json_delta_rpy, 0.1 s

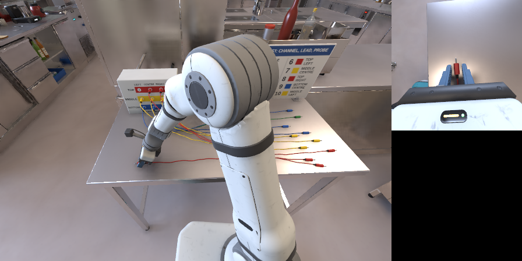R 367 405 19, -7 50 -86, 99 12 -1, 24. Base. Head 3 46. Camera 4 154 591, 70 4 -72, 5 -100 0

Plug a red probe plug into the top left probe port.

{"arm": {"position": {"x": 0.5, "y": -0.6, "z": -0.9}}}
